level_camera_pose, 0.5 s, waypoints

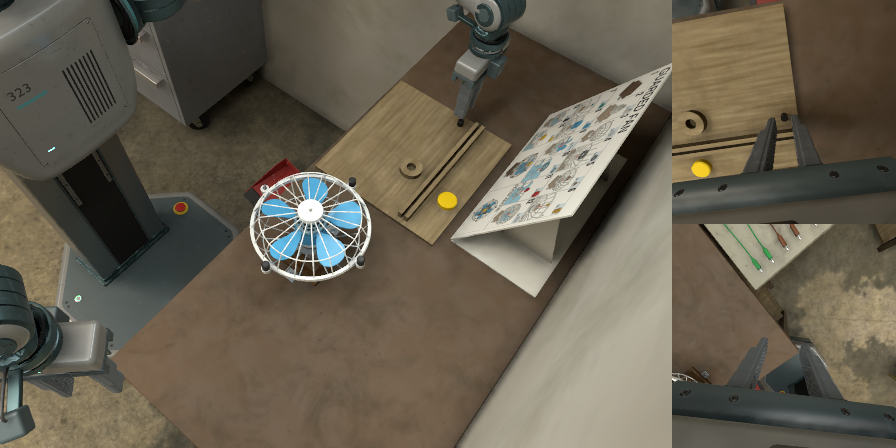R -293 714 163, 0 100 0, -100 0 -9, 51. L 303 886 794, 0 100 0, 63 0 78, 24. Base. Camera 952, 3 87 49, 100 -3 0
R427678291500600500400500491051 L576722449500600500563500578024 B500500500

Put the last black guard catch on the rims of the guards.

L576732448499600500563501578024
